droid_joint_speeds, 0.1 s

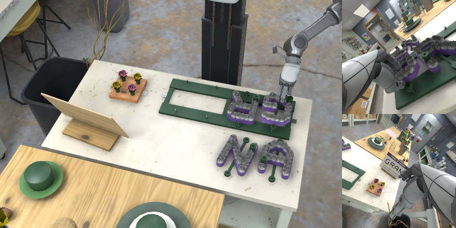R joints 13 111 25 130 -77 78 -129, 384 -300 468, 0 0 -100, 100 0 0, 104, tips 9 -10 133, 25 112 135, 7 113 135, -11 113 131. L joints -28 67 -17 131 -7 -42 72, 420 431 71, 25 2 -97, -97 -7 -25, 27, tips 15 -30 133, 26 -74 135, 7 -74 135, -11 -46 60. Torso joints 871. Base. Camera 1744 552 1460, -58 -29 -76, -39 92 -5

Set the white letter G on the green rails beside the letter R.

[0.00, 0.00, 0.00, 0.00, 0.00, 0.00, 0.00, 0.00, 0.000, 0.000, 0.000, 0.000, 0.000, 0.000, 0.000, 0.000, 0.000, 0.000, 0.000, 0.000, 0.01, -0.06, -0.03, -0.06, -0.04, 0.04, -0.02, 0.88, 0.000, 0.000, 0.000, 0.000, 0.000, 0.000, 0.000, 0.000, 0.000, 0.000, 0.000, 0.000, 0.000, 0.000, 0.000, 0.00]
